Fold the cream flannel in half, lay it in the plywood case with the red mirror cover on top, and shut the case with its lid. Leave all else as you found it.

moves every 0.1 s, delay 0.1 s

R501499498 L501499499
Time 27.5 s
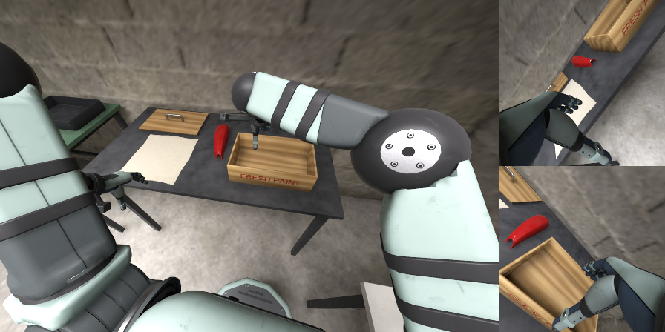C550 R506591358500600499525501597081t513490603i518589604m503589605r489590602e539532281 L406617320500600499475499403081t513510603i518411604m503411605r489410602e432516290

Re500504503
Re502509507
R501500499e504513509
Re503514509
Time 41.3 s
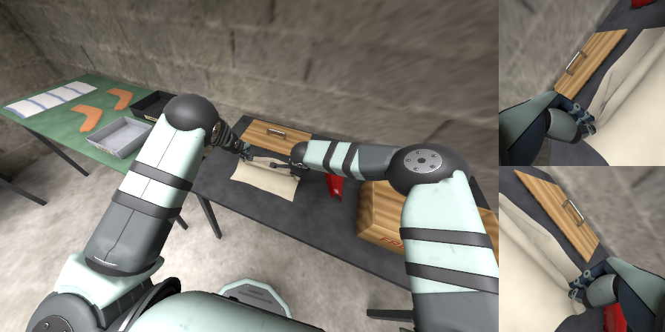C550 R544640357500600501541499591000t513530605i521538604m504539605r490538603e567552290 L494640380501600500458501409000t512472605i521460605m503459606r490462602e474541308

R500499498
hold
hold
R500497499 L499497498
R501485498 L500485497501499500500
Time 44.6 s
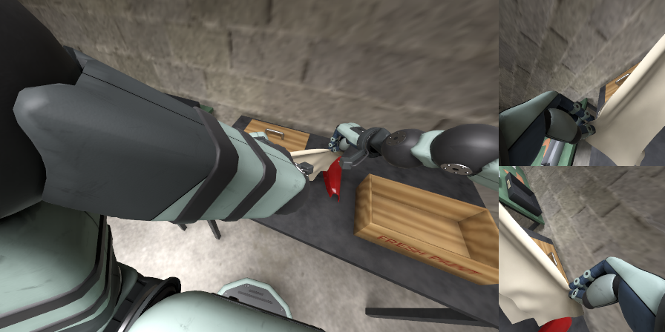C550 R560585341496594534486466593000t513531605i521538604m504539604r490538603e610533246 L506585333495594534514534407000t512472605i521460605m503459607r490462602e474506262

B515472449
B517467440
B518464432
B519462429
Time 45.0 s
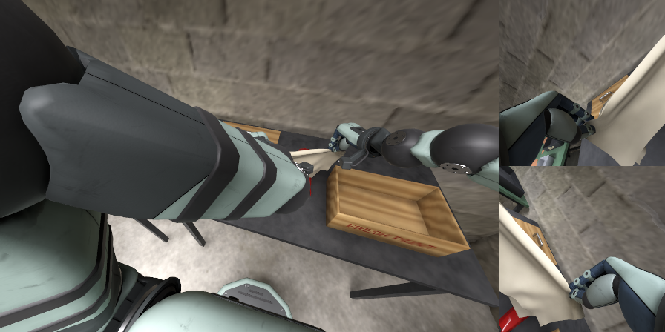C550 R560586341495594534487466593000t513530605i521538604m504539604r490538603e607533247 L506586333495594534513534407000t512472605i521460605m503459607r490462602e472505261

B520460426
B519461428
B518463432
L497499498 B517466437
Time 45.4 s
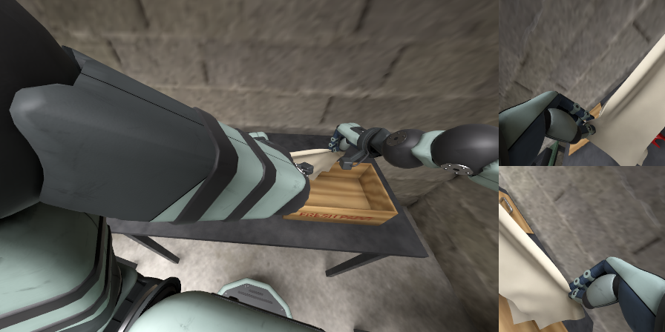C550 R560586341495594534487466593000t513530605i521538604m504539605r490538603e609533244 L505586333494594534513534407000t512472605i521460605m503459607r490462602e474505262

B515471446
B512477457
Rt501517494 B508484470
B505491482
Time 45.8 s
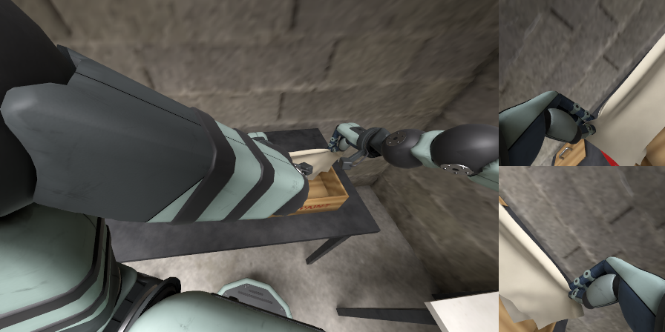C550 R559586341495594534487466593000t513530605i521538604m504539605r490538603e605533247 L505585333494594534513534407000t512472605i521460605m503459607r490462602e469505261

hold
hold
hold
hold
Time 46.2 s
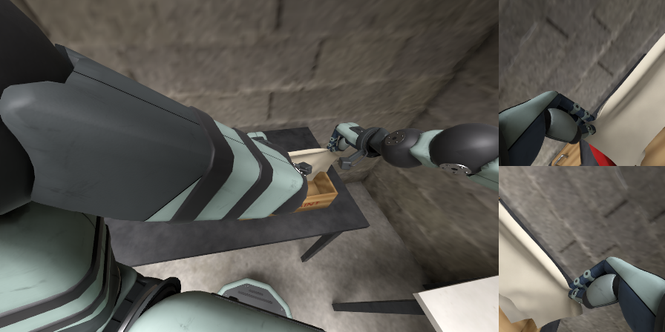C550 R559585341495594534486466593000t513530605i521538604m504539605r490538603e607533247 L505585333495594534514534407000t512472605i521460605m503459606r490462602e471505261

hold
hold
hold
hold
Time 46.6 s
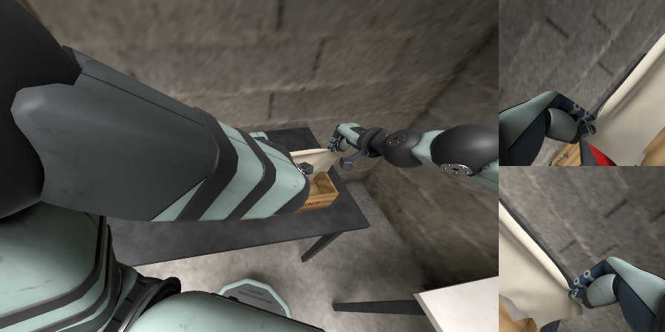C550 R560586341495594534487466593000t513530605i521538604m504539605r490538603e606533247 L505585333495594534513534407000t512472605i521460605m503459606r490462602e471505261

hold
hold
hold
hold
